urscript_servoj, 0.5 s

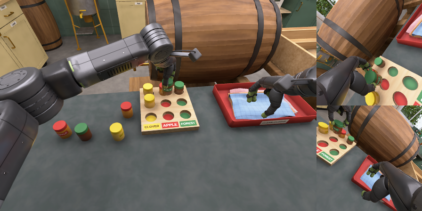R joints 89 83 -74 124 -107 69 -142, 435 -341 152, -1 0 -100, 100 9 -1, 52, tips 14 13 124, 24 79 125, 7 80 125, -10 41 66, -22 40 59. L joints 92 8 -80 75 58 -74 49, 593 -70 136, 0 0 -100, -94 34 0, 37, tips 15 -21 124, 24 -72 125, 6 -73 125, -10 -43 56, -22 -42 51. Torso joints 244. Base. Head -3 42. Camera 118 -7 512, 68 -4 -73, -5 -100 0
servoj([1.5585, 1.4456, -1.2923, 2.1625, -1.8665, 1.2116, -2.4715]) # right
rq_move(118) # right
set_thumb([0.014, 0.013, 0.124]) # right
set_index([0.024, 0.079, 0.125]) # right
set_middle([0.007, 0.080, 0.125]) # right
set_ring([-0.010, 0.041, 0.066]) # right
set_little([-0.022, 0.040, 0.059]) # right
servoj([1.6099, 0.1362, -1.3955, 1.3106, 1.0047, -1.2833, 0.8553]) # left
rq_move(157) # left
set_thumb([0.015, -0.021, 0.124]) # left
set_index([0.024, -0.072, 0.125]) # left
set_middle([0.006, -0.073, 0.125]) # left
set_ring([-0.010, -0.043, 0.056]) # left
set_little([-0.022, -0.042, 0.051]) # left
set_torso([0.244])
set_base([0.000, 0.000, 0.0000])
set_head([-0.0522, 0.7340])

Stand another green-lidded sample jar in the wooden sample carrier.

servoj([1.5583, 1.4438, -1.2928, 2.1634, -1.8682, 1.2127, -2.4690]) # right
rq_move(117) # right
set_thumb([0.015, 0.013, 0.124]) # right
set_index([0.024, 0.080, 0.125]) # right
set_little([-0.021, 0.039, 0.059]) # right
servoj([1.6268, -0.0342, -1.4709, 1.1655, 1.0019, -1.2337, 0.9200]) # left
rq_move(196) # left
set_thumb([0.016, -0.041, 0.119]) # left
set_index([0.023, -0.062, 0.123]) # left
set_middle([0.006, -0.064, 0.122]) # left
set_little([-0.021, -0.041, 0.051]) # left
